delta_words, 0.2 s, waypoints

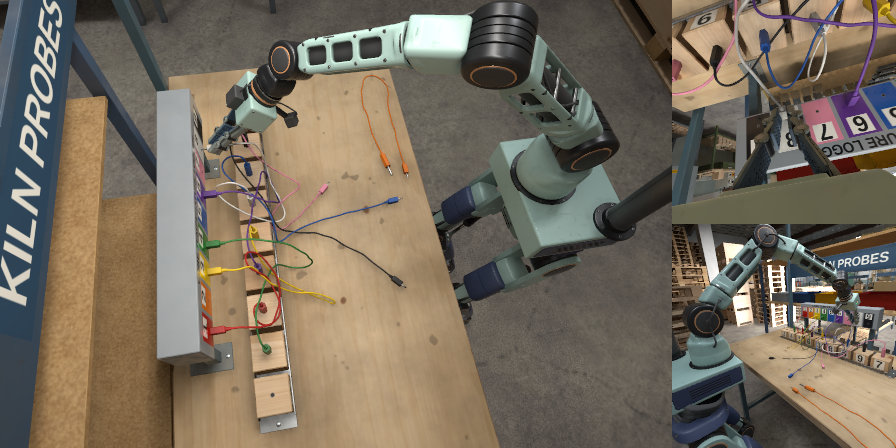R -231 791 551, -63 77 -11, 17 0 -99, 12. Base. Camera 1008, 4 91 41, 100 -4 0

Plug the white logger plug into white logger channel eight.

R left 6 down 1 near 1 tipaway 0 close 12 B500500500
